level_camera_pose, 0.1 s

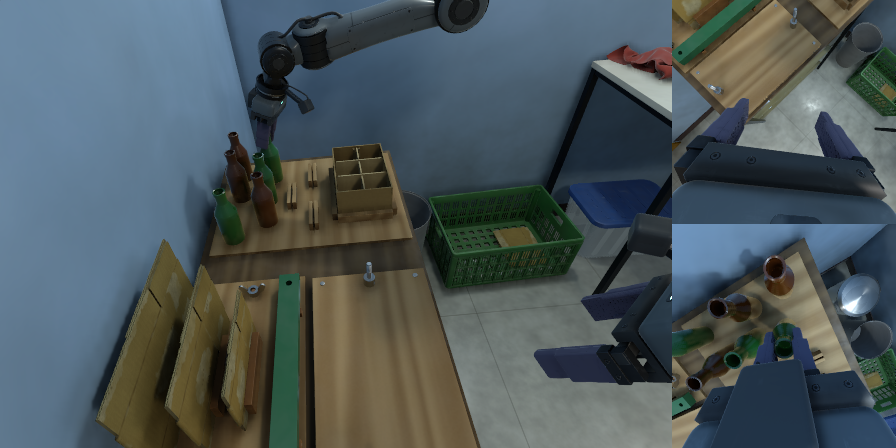R -202 461 805, -31 95 7, 25 1 97, 25. L 233 379 215, -39 83 40, 77 5 64, 94. Base. Camera 593, -5 68 73, 100 7 0
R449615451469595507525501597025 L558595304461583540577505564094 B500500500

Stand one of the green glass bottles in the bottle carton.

R450606451469595507525501597000
